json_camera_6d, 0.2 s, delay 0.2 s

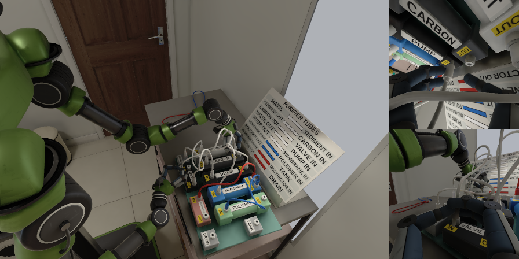R -59 161 969, 61 -70 37, 77 42 -49, 0, tips 0 -7 125, 12 -2 125, -12 13 131. L 194 99 1021, 33 93 18, 63 -35 69, 32, tips 0 25 130, 12 -23 131, -12 -24 130. Base. Camera 1757, 1 -72 -70
{"right": {"position": [-0.059, 0.161, 0.969], "rotation": [-0.186, -0.585, -0.789, 0.767, 0.415, -0.488], "gripper": 0.000, "thumb": [0.000, -0.007, 0.125], "index": [0.012, -0.002, 0.125], "middle": [-0.012, 0.013, 0.131]}, "left": {"position": [0.194, 0.099, 1.021], "rotation": [-0.704, 0.117, 0.700, 0.629, -0.354, 0.692], "gripper": 0.032, "thumb": [0.000, 0.025, 0.130], "index": [0.012, -0.023, 0.131], "middle": [-0.012, -0.024, 0.130]}, "base": [0.000, 0.000, 0.000]}

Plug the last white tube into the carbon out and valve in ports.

{"right": {"position": [-0.059, 0.161, 0.969], "rotation": [-0.186, -0.585, -0.789, 0.768, 0.415, -0.488], "gripper": 0.000, "thumb": [0.000, 0.011, 0.111], "index": [0.012, -0.009, 0.119], "middle": [-0.012, -0.010, 0.117]}, "left": {"position": [0.189, 0.102, 1.017], "rotation": [-0.715, 0.125, 0.688, 0.625, -0.326, 0.709], "gripper": 0.031, "thumb": [0.000, 0.025, 0.130], "index": [0.012, -0.024, 0.131], "middle": [-0.012, -0.024, 0.130]}, "base": [0.000, 0.000, 0.000]}
